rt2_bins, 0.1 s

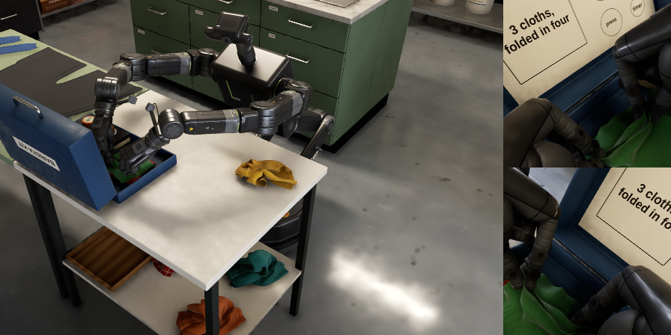R 779 -85 54, 3 21 -98, 96 28 9, 0, tips 15 37 125, 26 48 125, 6 49 126, -10 43 56, -22 42 51. L 777 9 53, -3 -33 -94, -94 34 -9, 0, tips 18 -42 125, 26 -51 126, 4 -49 125, -10 -43 55, -22 -42 51. Base. Camera 1582 1038 1044, -65 -45 -61, -59 81 3

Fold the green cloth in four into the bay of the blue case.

0 129 128 126 128 128 128 254 128 128 128 128 128 128 128 128 128 128 128 128 128 128 128 129 128 126 128 128 128 255 128 128 128 128 128 128 128 128 128 128 128 128 128 128 128 128 128 128
